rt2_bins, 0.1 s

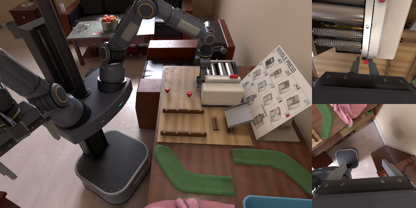R 363 -406 394, 0 0 -100, 0 -100 0, 110. L 500 393 149, 0 0 -100, 43 -90 0, 25. Base. Camera 766 -461 786, -41 59 -69, 85 52 -6

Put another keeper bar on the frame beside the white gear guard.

0 128 128 128 128 128 128 0 128 128 131 128 128 128 195 128 128 128
